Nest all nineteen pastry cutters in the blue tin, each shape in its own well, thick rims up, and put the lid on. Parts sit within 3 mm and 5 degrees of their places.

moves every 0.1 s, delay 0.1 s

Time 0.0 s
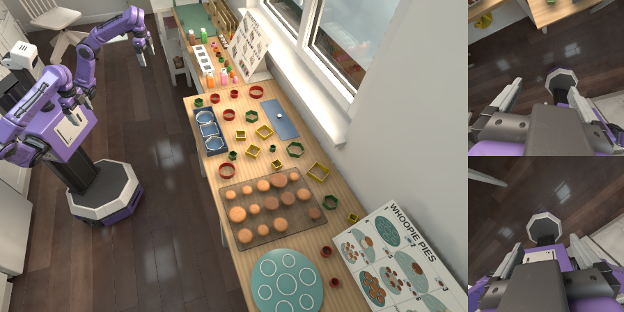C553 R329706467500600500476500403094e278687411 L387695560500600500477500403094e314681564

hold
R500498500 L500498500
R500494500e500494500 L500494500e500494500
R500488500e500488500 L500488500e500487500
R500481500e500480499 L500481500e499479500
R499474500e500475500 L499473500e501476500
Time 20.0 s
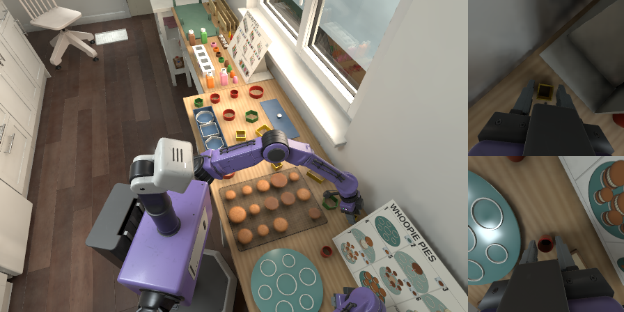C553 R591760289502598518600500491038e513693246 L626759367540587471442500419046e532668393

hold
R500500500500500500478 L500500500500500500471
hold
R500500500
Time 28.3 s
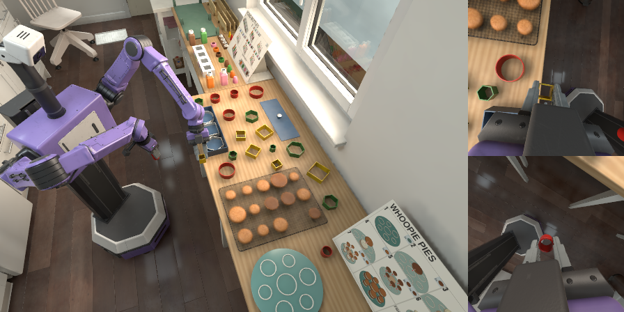C553 R408740440510598515585500447029e365661363 L464739434513587452404500473029e403644505

R501501502 B538501560
Re502504499 L501501501 B544502571
L501501501 B550503578
R501500501 B554504585
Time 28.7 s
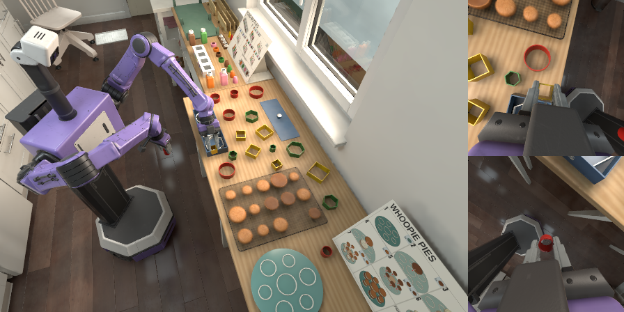C553 R423741449507598516592500460029e394662367 L479739452520587454409500460029e409644513

R501500502500499500500 B559505590
B561505593
L500500502500499500500 B563506594
L500500501 B563506594
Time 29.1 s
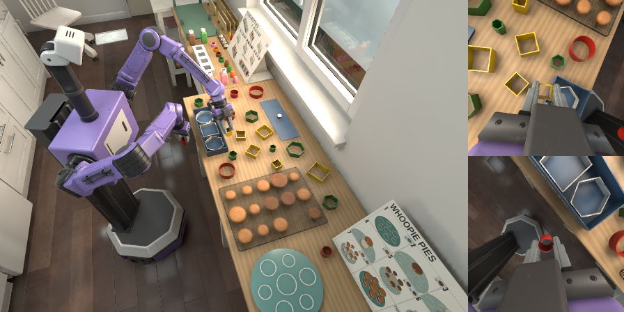C553 R442741468503598518599500483029e433662381 L496740483530587460420500440029e414644527

B563506593
B561506588
B558506584
B554506577
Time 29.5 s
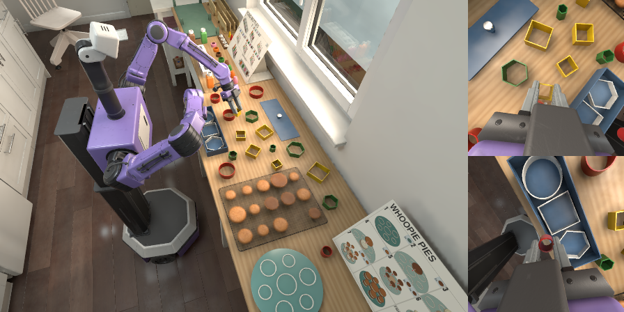C553 R457741491499598518600500508029e470662405 L506740519539587469438500422029e415644541

B549505568
L499499499 B544504558
R499499499 B537503548
L500499498 B530503539
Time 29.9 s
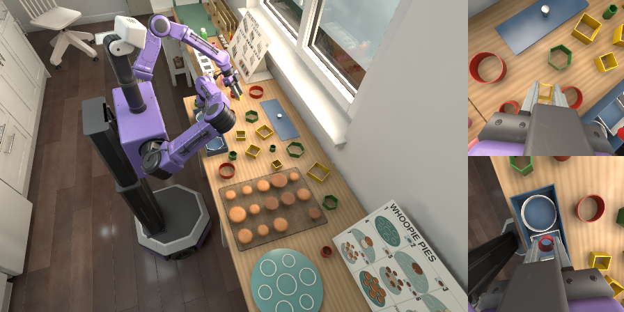C553 R465741512495598517597500526029e492662427 L507740549544587477454500411029e415644552

R499499498500501500500 L500499498 B522502528
R499499498 B514502516
L500499497500501500500
R500499497
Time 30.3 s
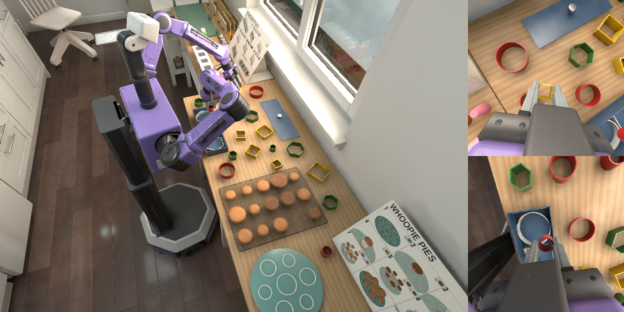C553 R468741520494598516595500532029e499662435 L508740560546587480460500408029e415644555

hold
hold
hold
hold
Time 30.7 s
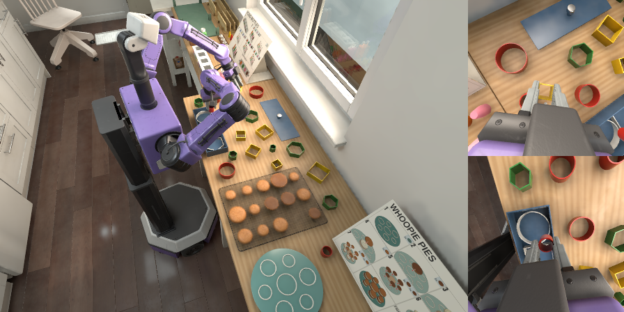C553 R468741519494598517595500532029e499662435 L508740559545587480459500409029e415644555

hold
hold
R499500500 B500500500
R493502501
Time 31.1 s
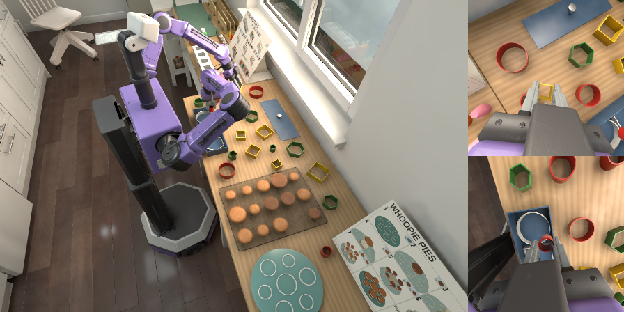C553 R467741519494598517595500532029e499662435 L508740559545587480459500409029e415644555

R486504503500501500500
R477507505
R472510506500502500500
R476513505
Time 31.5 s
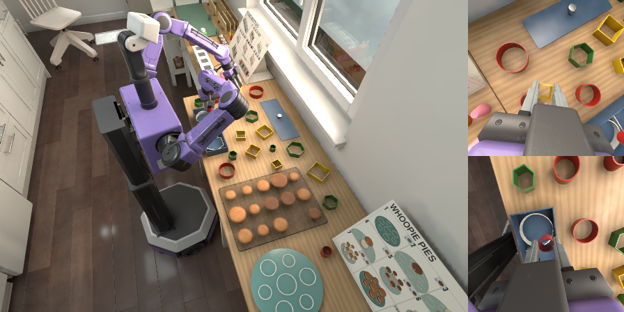C553 R463742520494598517595500531029e496661439 L508740559545587480459500409029e415644555

R484513503
R493509501
R497505500
hold
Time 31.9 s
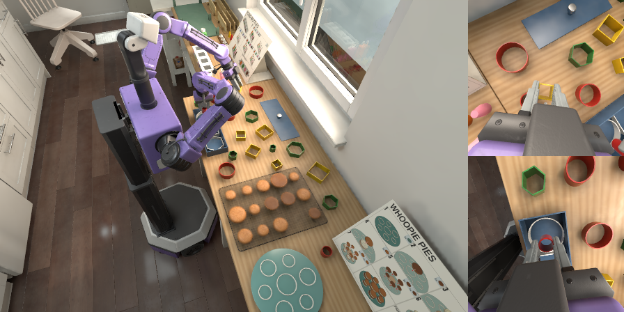C553 R457746522495598517595500530029e494661442 L508740559545587480459500409029e415644555

hold
hold
R500509499
R500519499e503509505
R500528498e503513508
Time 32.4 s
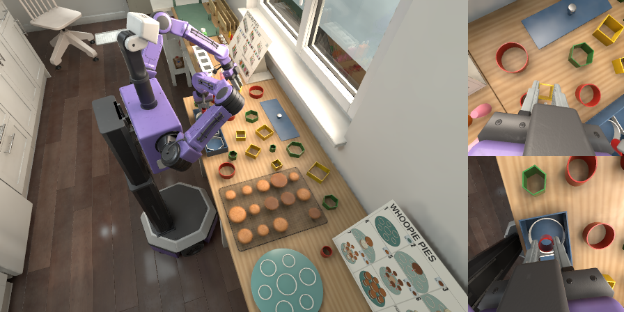C553 R457747521495598517595500530029e494662442 L508740559545587480459500409029e415644555

R500530499e503514509
R500526499e501511508
R500519500e500508506
R500511500e500504503
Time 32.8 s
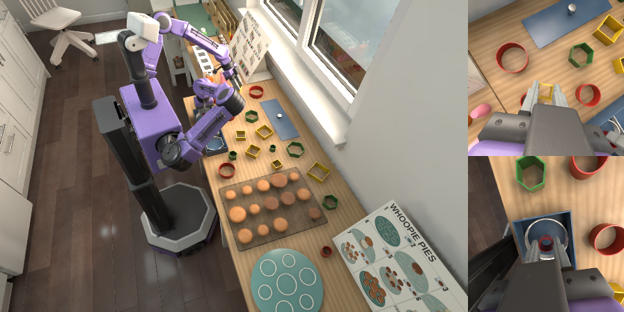C553 R457757521494598517595500530029e495666445 L508740559545587480459500409029e415644555

Re500502501
hold
hold
R500500500500500500510 L497500496500504500500
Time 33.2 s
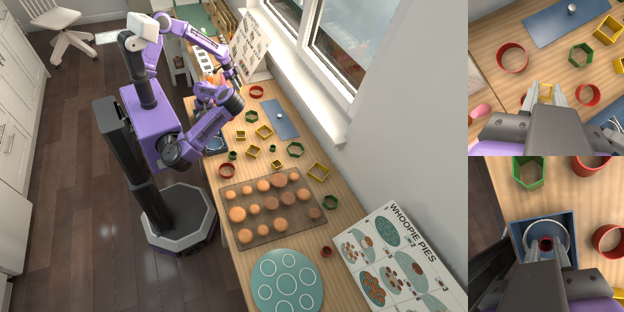C553 R457758521495598517595500530029e495666445 L508740559545587480459500409029e415644555

R500500500500500500508 L494500490500509500500
L490500483500516500500
R499498500 L487500478500521500500
R500487500 L486501476500524500500
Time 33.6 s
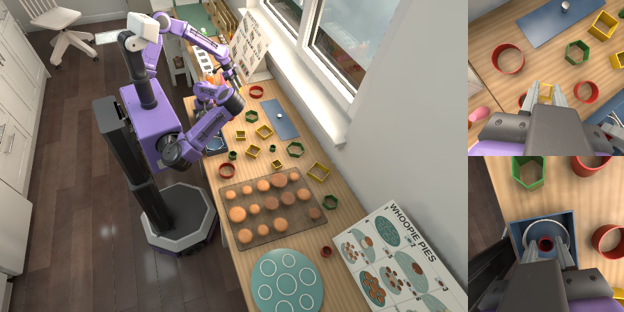C553 R457758521495598517595500530037e495666445 L506740556543587475450500414029e413645558

R502474498500501500500 L485501475500525500500
R514465491500506500500e505482477 L485501475500525500500
R529464480501511500500e510480465 L484501474500525500500
R545474470501517500500e516482454 L484501474500525500500
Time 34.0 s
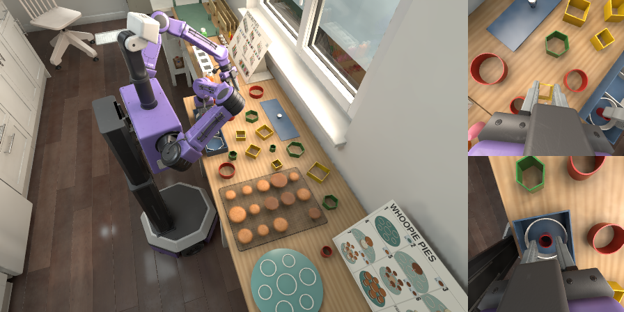C553 R459751520495598517596500527037e496661439 L501740548534587464428500431029e411647561

R555486463501521500519e517485448 L484501475500525500500
R561495460501523501500 L484500475500525500500
R562500458501524500500 L484501476499525500500
R563500458501524500500e510494447 L484500476499525500500
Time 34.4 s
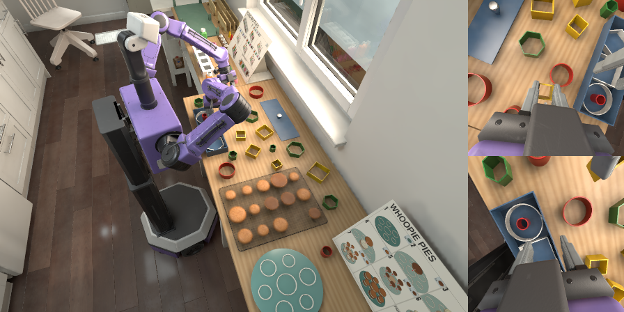C553 R477745508499598520600500505056e501657422 L495740539523587456411500454029e411649563

R562500457501525500500e508497449 L484501476499525500500
R563500457501525500500e506500450 L483500477500525500500
R563501457501525499500e503501453 L483501476500525500500
R563501457501524499500e501503455 L483501477500525500500
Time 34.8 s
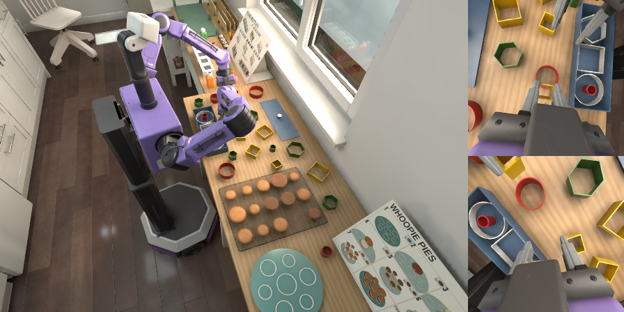C553 R497745495505598521597500477056e503657405 L490741532510587451402500481029e412651564

R563500457501524499500e500504457 L483501477500525500500
R562500455501525499500e498505459 L483501477500525500500
R561500453501525499500e496506461 L484501477500525501500
R559501451500526499500e494506462 L484501478500525501500
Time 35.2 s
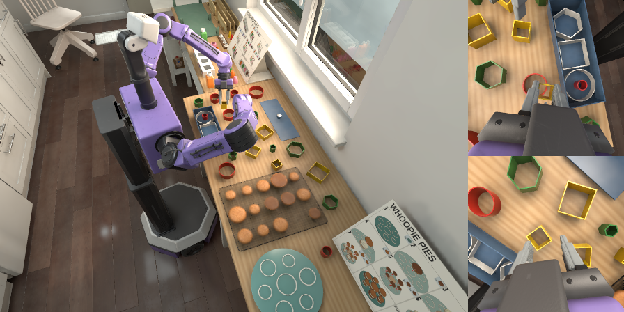C553 R517745480511597521588500452056e503658391 L484741524495587450401501510029e415652564

R557500449500526499500e493507464 L484501478500525500500
R555500447500526499500e493507466 L483500479500525500500
R553500445501525498500e492508466 L483500479500525500500
R550500443500525498500e491508468 L483500479500525500500
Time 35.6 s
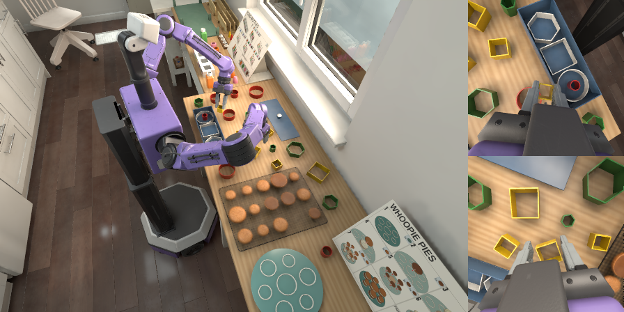C553 R536745464517597518570501429056e501661379 L479741517481587454408500538029e419652562

R548501442500526498500e490509470 L484501478500525500500
R545501440500526498500e489509472 L484501479500525500500
R543501439500526498500e489510473 L484501479499525500500
R540500437500526498500e488510473 L484501480499525500500
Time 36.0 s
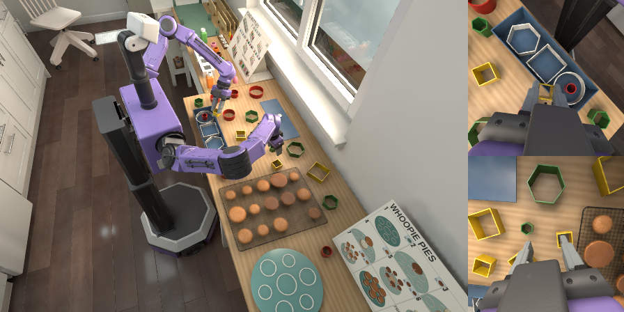C553 R551745445523596513547500412056e497664369 L473742510469587462422500563029e423652559

R538500435500526498500e488511475 L484501480500524500500
R535500433500526498500e488511476 L485501480500524500500
R533500431500525498500e488512477 L485501479500524500500
R531500429499525498500e488512478 L485501480500524501500
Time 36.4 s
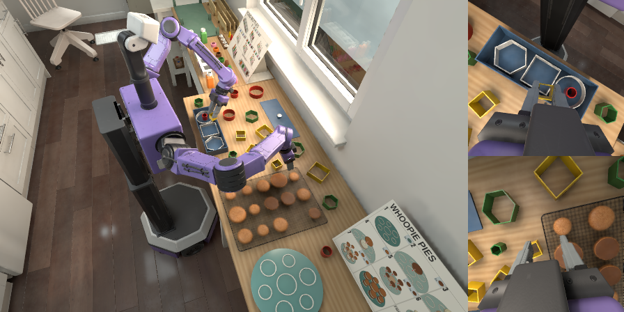C553 R563745424528596506520501402056e493668360 L468742503459587471443500582029e428652555

R528500428499525499500e488513480 L486503482500523500500
R525500427499526499500e488513481 L488507486500519500500
R523500426499526498500e489513483 L492510489500514500500
R521500426499525498500e489511485 L495509494
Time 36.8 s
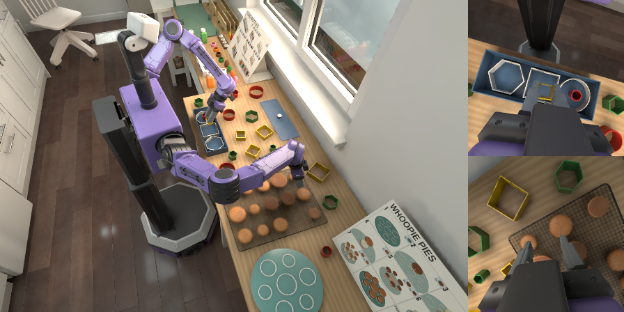C553 R572745401530595498492501400056e489673354 L464743497453587483465500594029e432653551

R519501425498525498500e491510488
R519500425498525499500e494508492
R518500424498525499500e497507495
R518500424498525498500e501505498
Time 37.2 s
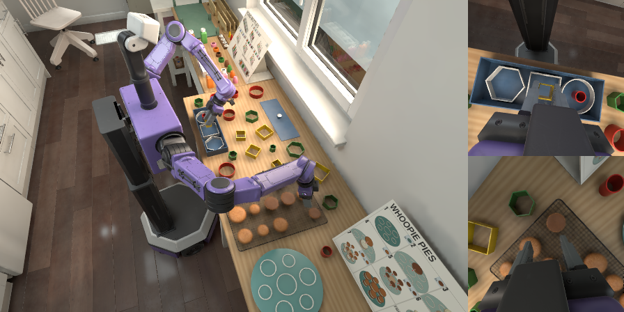C553 R579745377530595489464501407056e486676350 L463745496452587485469500595029e433654550

R518500424498525498500e504505501 L500500500
R518499424498525498500e508503505
R517501425498525499500e514505510
R516508429498523499500
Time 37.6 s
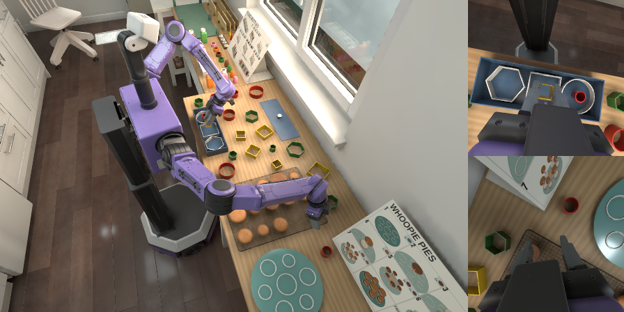C553 R584745352527594480440501420056e489678351 L463745496453587485469500595029e434654550

R514517438498521499500
R510524457498514499500
R506525476
R503518491499503499500
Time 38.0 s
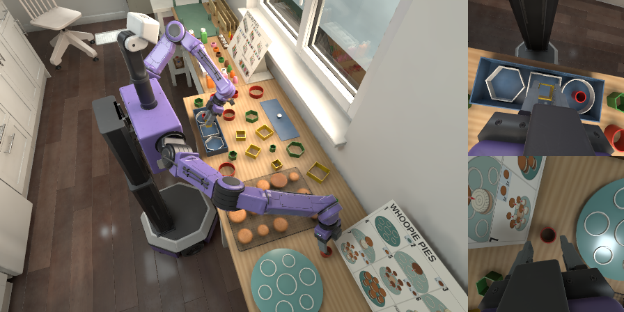C553 R588751333522594474424500435056e495681356 L463745496453587485469500595029e433654550

hold
hold
R500500500
hold
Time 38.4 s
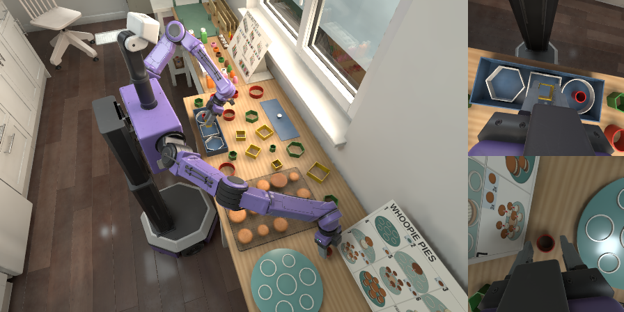C553 R589754332522594473423500436056e496682356 L463745496453587485469500595029e433654550

hold
R501510500 L500510500
R502518501 L500519500500499500500
R503517501 L500528500
R503509501500500499470 L501530500
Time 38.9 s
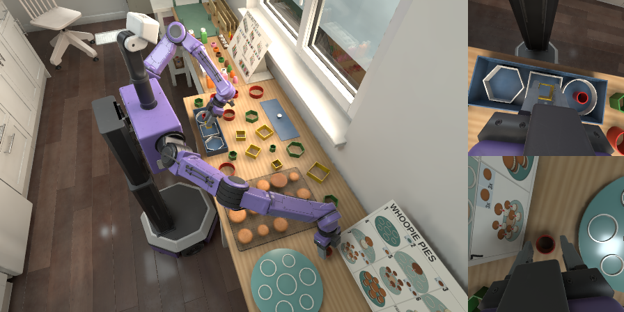C553 R589759332522594473423500436056e497683358 L463750496452587484468500595029e436656550

R501501500 L500526500
L499520500
R499499500500500500500 L499511500
hold
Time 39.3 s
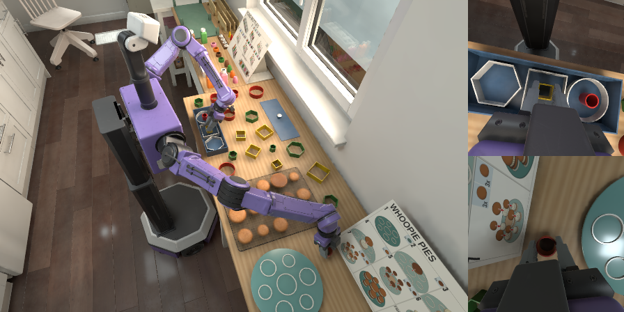C553 R589759332523594473423501436039e497683357 L463757496452587484468500595029e439659550

R500500500
hold
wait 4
L500495500
L500487500
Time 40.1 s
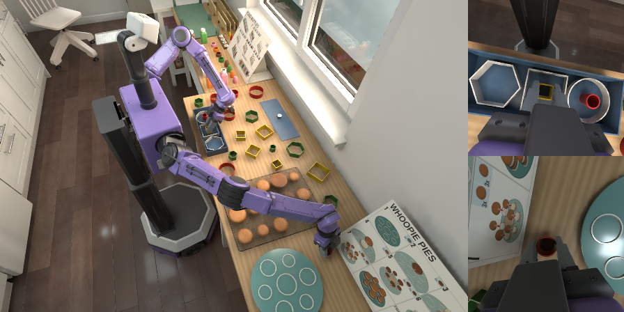C553 R589759332523594473423500436039e497683358 L463757496453587484468500595029e439659550

L500477500
L499470500
L499472500
L499477501
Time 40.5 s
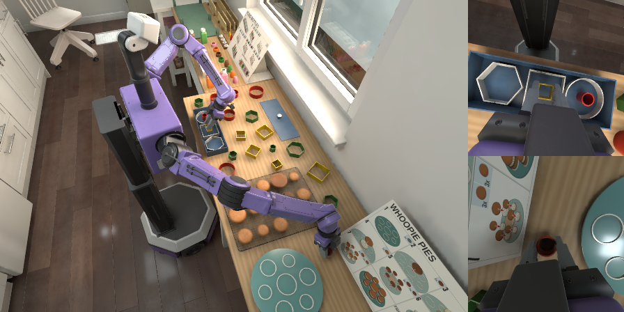C553 R590759332523594473423500436039e497683358 L463750496453587484468500595029e435655550

L500487500
hold
hold
hold
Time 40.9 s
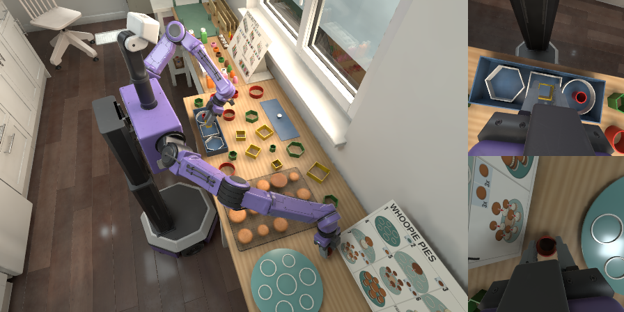C553 R590759332523594473423500436039e497683358 L463746496453587484468500595029e434654550

L500509500
L500518501
L500527501
L500529501
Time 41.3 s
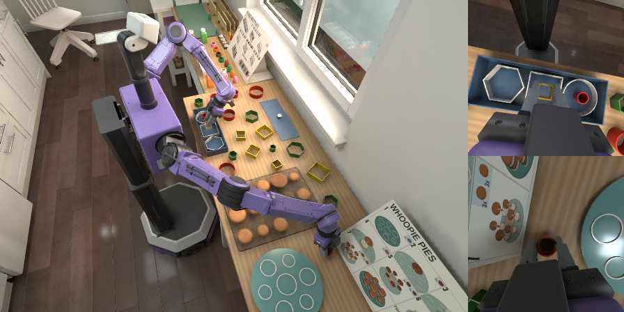C553 R589759332523594473423500436039e497683358 L463750496452586484468500595029e436656550

L499525500
L499519500
L500511500
L500505500
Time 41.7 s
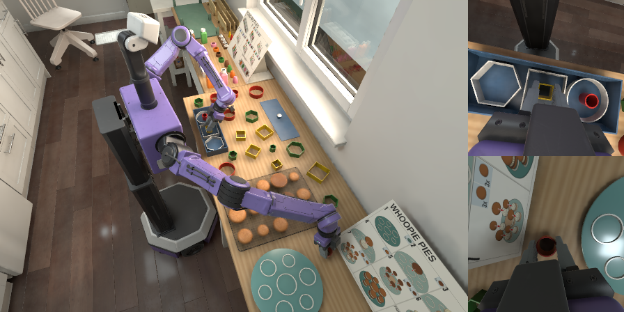C553 R590759332523594473423500436039e497683358 L463757496452587484468500595029e439660550

hold
hold
hold
R501488500 L500502500500500500510
R500474502500499500500 L500502500500500500508
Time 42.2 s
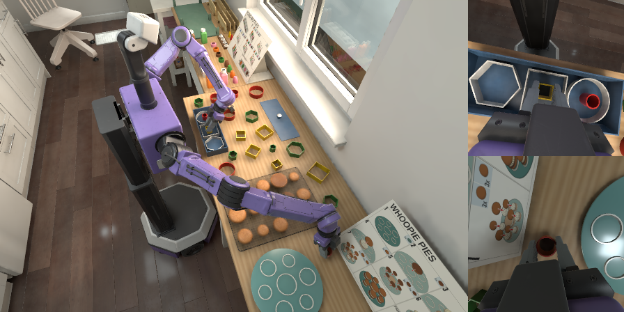C553 R589758332523594473423500436039e497683358 L463757496453587484468500595039e439660550

R497459513500496500500e487486490
R493454527500493500500e481483487 L499498500
R488464545500488500500e478485484 L499488500
R485478558500484500500e480487486 L500476502500499499500
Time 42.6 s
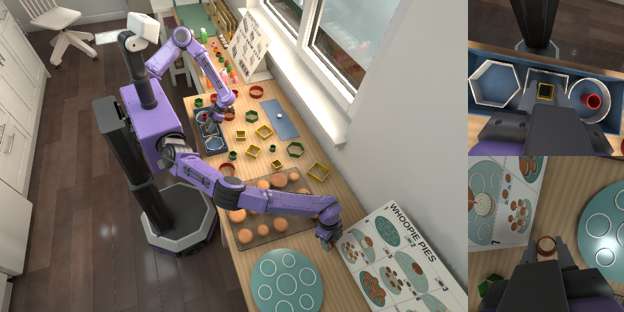C553 R588745339525593475428501431039e492678354 L463757496452587484468500595037e439659550

R483491568500480501500e483491488 L506466512500496498500
R482497572500479501500e488493492 L512463525501493497500
R482500573500479501500e492494496 L520472540502488495500
R481500574500479500500e496493500 L525484552503485494530
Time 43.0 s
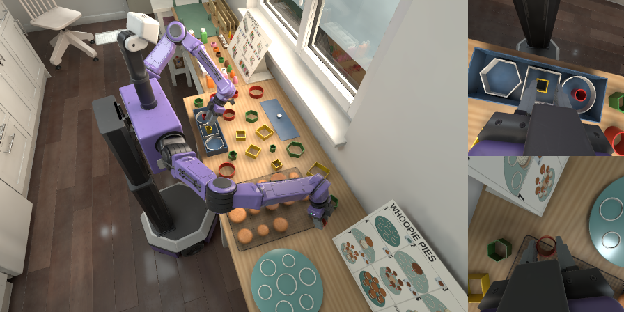C553 R583743361530593480445500417039e487675351 L466746502457588482462500592037e431654553

R482500574500479500500e499492503 L528495559503483494500
R482500574501479500500e502491506 L530500562504482494500
R482500573501479501500e506490510 L530501562505482493500
R481501573501479501500e508489513 L530502562506482493500
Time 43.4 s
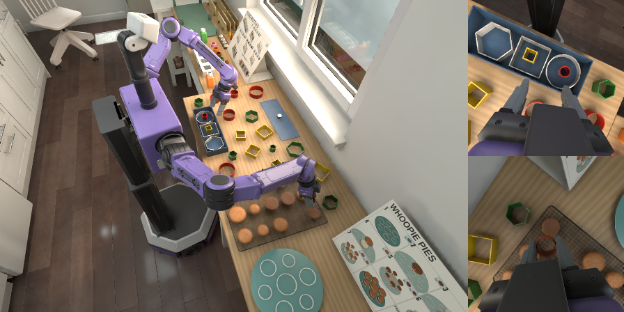C553 R577743385534593488466500406039e487672352 L476745522467592477444500583067e425655560

R479501572500479501500e509488515 L530501562506482493500
R477501573500479500500e510488517 L530501563506482494500
R475501572500478500500e510487518 L530501563506482494500
R473500571501478500500e510487519 L530502564507482494500
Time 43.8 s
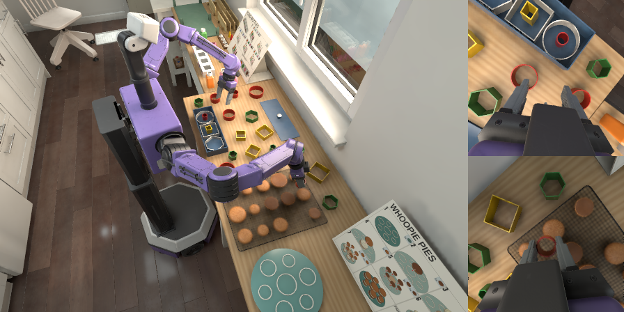C553 R570743409536593495488499401039e490668358 L486745542479595477428500570067e422657564

R470500570501478500500e510487520 L530502563507482495500
R467500568501478501500e510488521 L529504562507482495500
R464501567501478501500e510488523 L527512557507483496500
R462501566501478501500e510489524 L523521550506486496500
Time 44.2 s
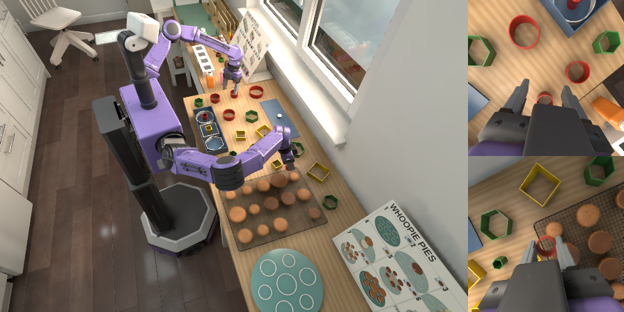C553 R560743431535593504513499401039e494663365 L496746563488597481415500553067e425661565

R459501565501477500500e510489525 L516527533505491497500
R457501563501477500500e509489526 L509526517503495498500
R453501561500477500500e509489528 L503518505
R451500559500478501500e508490529
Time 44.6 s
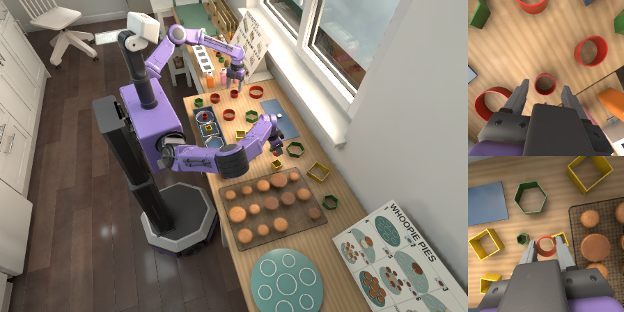C553 R547743452534593513537499407039e497659374 L500754571492598484411500546067e428667566

R449500557500478501500e507490530
R447500555501478501500e506491531
R445501553501478501500e505491532
R443501551501478501500e505491533
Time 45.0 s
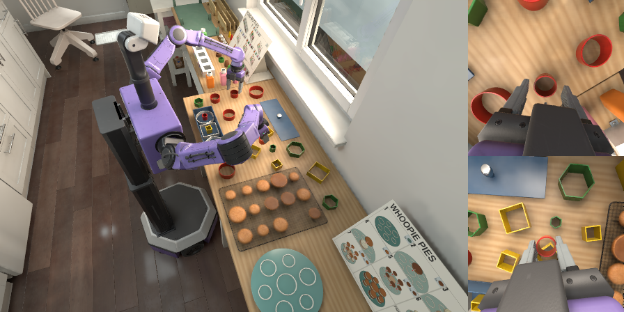C553 R531743470529593520559499419039e499656384 L500755571492598484411500546067e428667566

R441501549501478501500e504492535
R439501547501478500500e502492537
R438501545501479500500e501493538
R437500544500479500500e499494540
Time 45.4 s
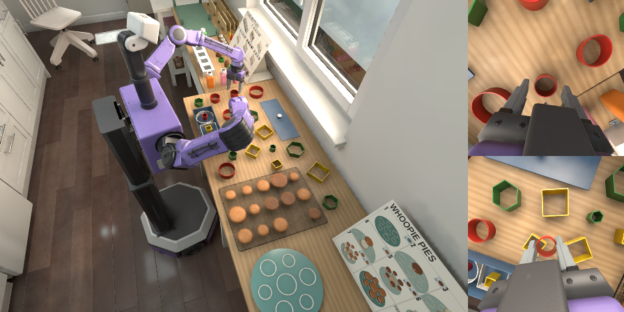C553 R512743486524593527576499435039e499652396 L500755571492598484411500546067e428667566

R437500543500479501500e498496542 L500500500
R436500543500479501500e497498544
R436500543501479501500e496499545
R436501543501479501500e494501546
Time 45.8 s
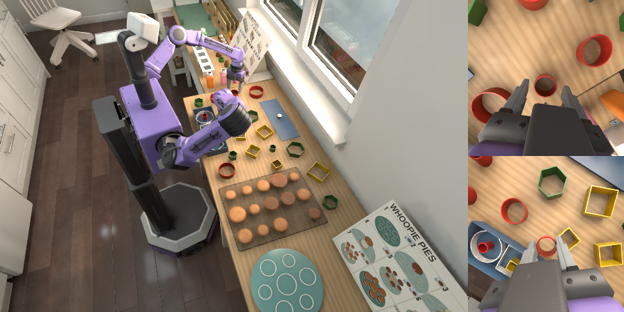C553 R492743500517594531589499455039e498651411 L500755571492598484411500546067e429667566

R436501542501479501500e492503547
R436501542500479501500e491506548
R437500541500479501500e489509547
R440501539500481501500e489511545
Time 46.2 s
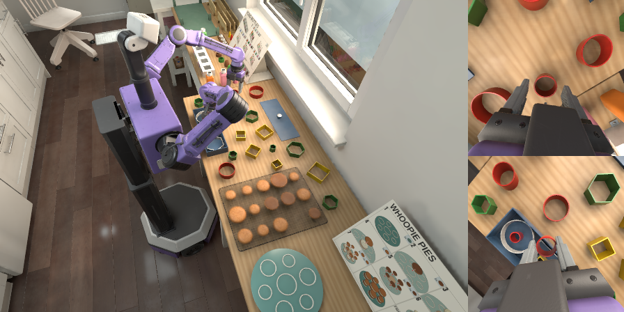C553 R471743513509594534597499476039e495652426 L500755571492598484411500546067e429667566

R452506531501485501500
R466510521501489501500
R482510511
hold
